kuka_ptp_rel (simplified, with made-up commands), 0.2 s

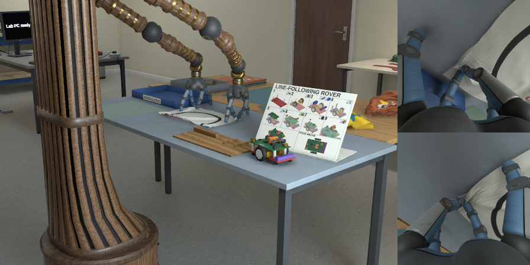R joints 18 62 -106 42 81 -59 -75, 791 -185 800, 0 0 -100, -26 97 0, 0, tips 0 -6 179, 116 0 177, 1 10 180, -116 0 177. L joints -32 55 89 45 -63 -67 72, 781 162 801, 0 0 -100, 0 -100 0, 0, tips 0 5 180, 116 0 177, -1 -12 180, -115 0 177. Torso joints 545. Base. Camera -1117 -2145 1467, 62 74 -27, 77 -64 -1

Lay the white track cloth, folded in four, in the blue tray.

R: PTP_REL {A1 -0.08, A2 -0.04, A3 0.09, A4 -0.27, A5 0.08, A6 -0.01, A7 -0.24}
R: SET_thumb({thumb_x 0.0, thumb_y -1.9, thumb_z 1.1})
R: SET_middle({middle_x -0.7, middle_y 1.9, middle_z 1.7})
R: SET_ring({ring_x -1.2, ring_y 0.0, ring_z -0.5})
L: PTP_REL {A1 0.10, A2 0.01, A3 -0.03, A4 0.00, A5 0.00, A6 -0.05, A7 -0.07}
L: SET_thumb({thumb_x 0.0, thumb_y 2.8, thumb_z 2.3})
L: SET_index({index_x 1.0, index_y 0.0, index_z -0.2})
L: SET_middle({middle_x 0.0, middle_y -2.3, middle_z 1.9})
L: SET_ring({ring_x -1.6, ring_y 0.0, ring_z -0.6})
